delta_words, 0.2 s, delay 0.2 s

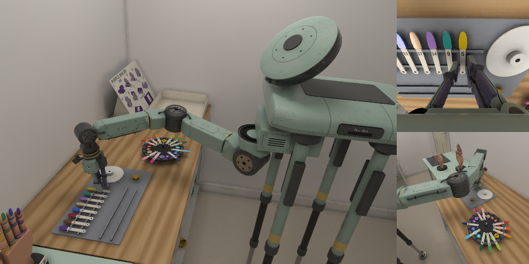R -344 812 921, 14 99 -2, 15 0 99, 17. Base. Camera 853, 3 50 87, 100 -7 0

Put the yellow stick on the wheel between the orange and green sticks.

R down 13 B500500500
